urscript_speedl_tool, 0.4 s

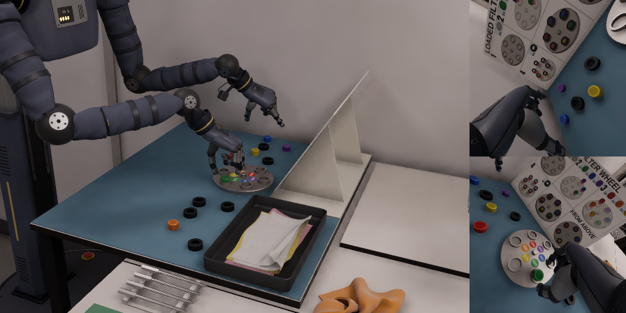R -10 618 1276, 0 100 0, 100 0 4, 27, tips 15 18 124, 15 76 126, 6 43 74, -10 41 66, -22 39 60. L 107 592 1583, 15 91 39, -94 0 35, 71, tips 15 12 123, 15 -104 124, 6 -43 75, -10 -40 66, -21 -39 60. Base. Camera 670, 1 41 91, 100 -2 0

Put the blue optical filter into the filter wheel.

speedl(in_tool([-0.052, -0.036, -0.044, -0.01, 0.00, 0.13]), a=5) # right
rq_move(185) # right
set_thumb([0.000, 0.000, 0.000]) # right
set_index([0.000, 0.000, 0.000]) # right
set_middle([0.000, 0.000, 0.000]) # right
set_ring([0.000, 0.000, 0.000]) # right
set_little([0.000, 0.000, 0.000]) # right
speedl(in_tool([0.000, 0.000, 0.001, 0.00, 0.00, 0.00]), a=5) # left
rq_move(69) # left
set_thumb([0.000, 0.000, 0.000]) # left
set_index([0.000, 0.000, 0.000]) # left
set_middle([0.000, 0.000, 0.000]) # left
set_ring([0.000, 0.000, 0.000]) # left
set_little([0.000, 0.000, 0.000]) # left
set_base([0.000, 0.000, 0.000])
